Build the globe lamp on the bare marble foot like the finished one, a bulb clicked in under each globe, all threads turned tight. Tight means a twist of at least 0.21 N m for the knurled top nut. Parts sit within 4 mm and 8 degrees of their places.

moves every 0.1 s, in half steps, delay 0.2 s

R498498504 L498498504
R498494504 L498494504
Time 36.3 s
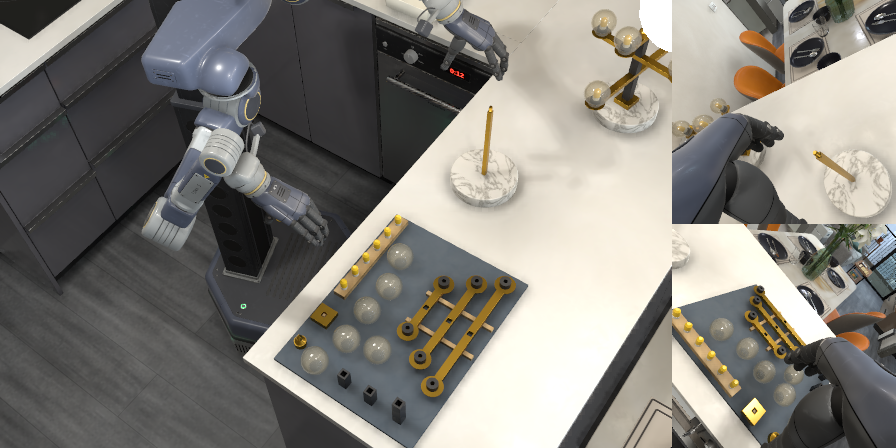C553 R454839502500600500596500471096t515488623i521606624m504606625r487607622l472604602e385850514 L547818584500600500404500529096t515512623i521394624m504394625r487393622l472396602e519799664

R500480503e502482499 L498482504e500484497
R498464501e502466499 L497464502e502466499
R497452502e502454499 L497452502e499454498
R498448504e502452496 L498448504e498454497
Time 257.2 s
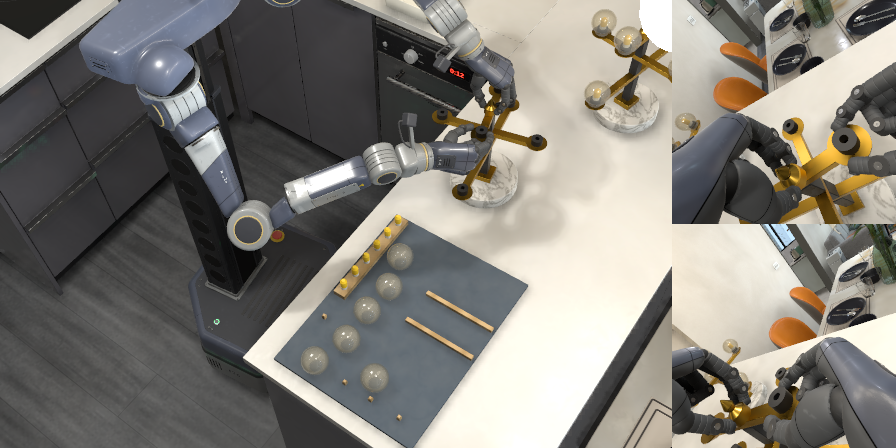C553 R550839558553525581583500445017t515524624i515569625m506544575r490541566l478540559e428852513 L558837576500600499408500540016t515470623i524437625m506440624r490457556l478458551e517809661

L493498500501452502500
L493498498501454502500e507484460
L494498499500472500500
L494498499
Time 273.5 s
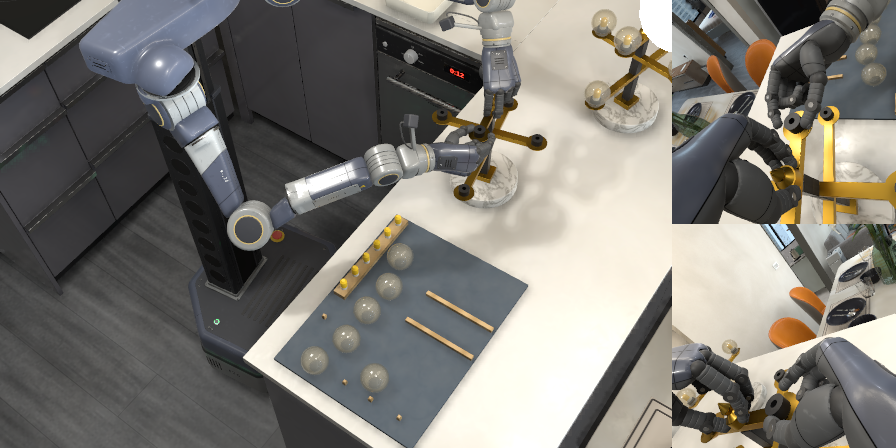C553 R550839557553525581583500445018t515524624i515569625m506544575r490541566l478540559e428851512 L557838575500600500490500599016t514469624i524439625m505436625r490457556l478458551e517814661

L499496498500462500500t503502500i500497500m500499500
L497496500500430500500t502503500i500496500m500497500
L496498501500414500500t501503500i500496500m500496500
L497498500500412500500t500503500i500496500m500497500r500501502l500501501e505474496
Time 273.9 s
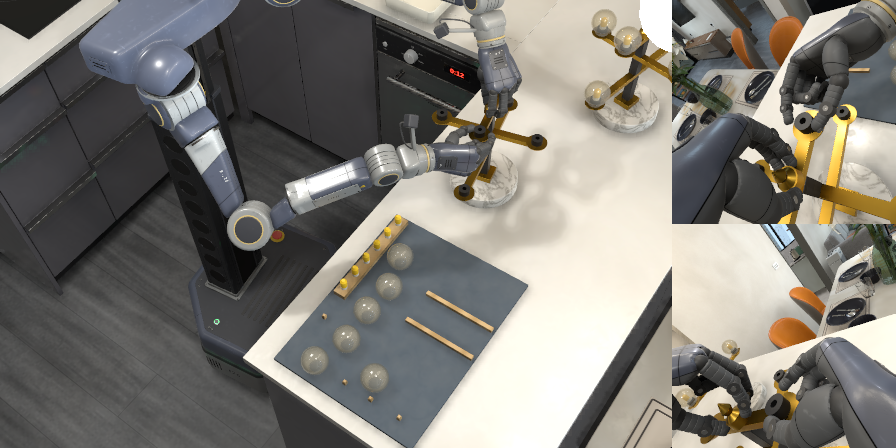C553 R550839557553525581583500445018t515524624i515569625m506544575r490541566l478540559e428851512 L557837575499600500465500594021t516472624i524437625m507434625r490457556l478458551e516813663

L499498498500412500500
L498500497500418500500t499496500i499503500m500505499r500502510l501502508
L498500497499448498500l501502508
L496498498500480500500i500504500m500505500
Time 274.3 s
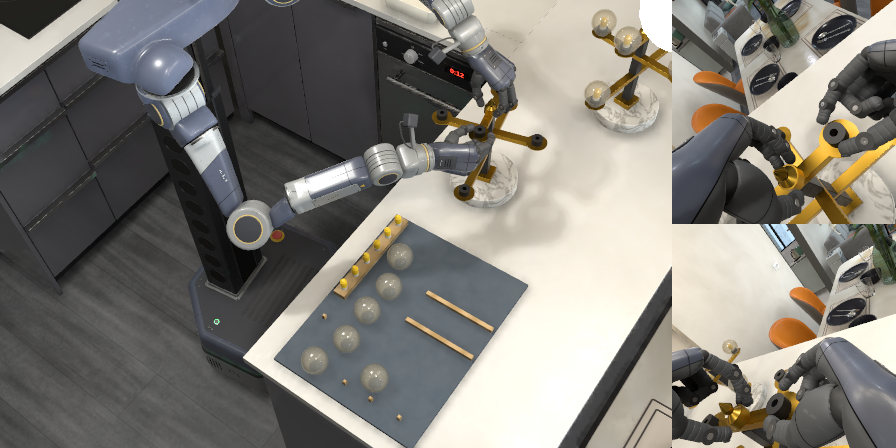C553 R550839557553525581583500445018t515524624i515569625m506544575r490541566l478540559e428851512 L557837575500600500412500547026t516474624i524433625m507432625r490459560l478460554e517808662

Lt500501500i500504500m500504500
L497498502500500500500i500504500m499500500
Lt499500500i500501500m500501499
L496500501500504500500t501486497i499505498m499507497r500500499l500500499
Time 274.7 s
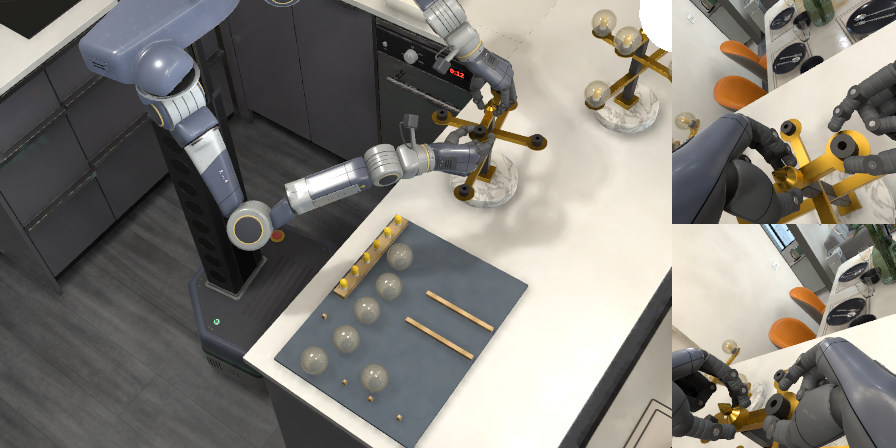C553 R550839557553525581583500445018t515524624i515569625m506544575r490541566l478540559e428851512 L557837574500600500408500539021t515472624i524437625m507435626r490460566l479461560e518807660

L496498501500524500500t502475492i498511496m499512495r500500497l501500497e499498511
L496498501500546500500t502479493
L497498502500554500500t501477492i498512496m500513495r500500497l501500497
L497498502500556500500t500474490i498514495m500514494r500500497l500500497
